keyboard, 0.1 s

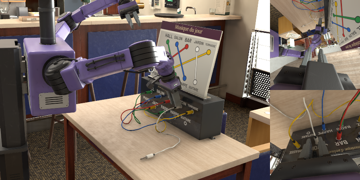R 198 502 1447, 33 93 18, -47 0 88, 24. L 7 183 1644, 37 62 -69, 92 -33 20, 24. Base. Camera 644, 1 30 95, 100 -3 0

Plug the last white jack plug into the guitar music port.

R> a11 r1 s12 e8
